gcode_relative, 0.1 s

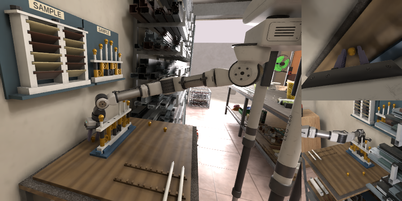R 936 45 38, 28 1 -96, -55 -82 -17, 34. Base. Camera 448 700 447, 24 -94 -24, -96 -26 4

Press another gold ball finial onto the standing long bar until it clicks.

G91 G1 X0.0 Y0.0 Z0.0 A0.0 B0.0 C0.0 S0.0
